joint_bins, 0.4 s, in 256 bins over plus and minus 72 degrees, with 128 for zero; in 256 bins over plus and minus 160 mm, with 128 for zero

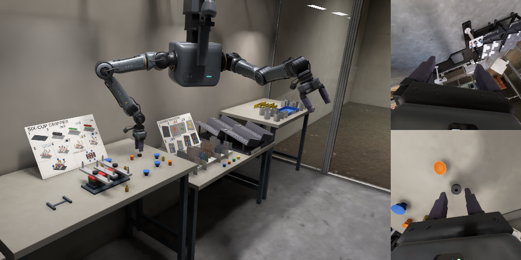R joints 15 86 -108 125 3 -39 -15, 33 -381 910, 0 0 -100, -97 -25 0, 43. L joints 78 8 -22 37 -18 -87 21, 807 307 1357, 43 37 -83, -9 93 36, 94. Torso joints 631. Base. Camera 1877 -743 1658, -88 36 -31, 36 93 5

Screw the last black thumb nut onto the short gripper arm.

127 125 128 125 130 128 126 116 128 128 128 128 128 128 128 255 128 128 128 128
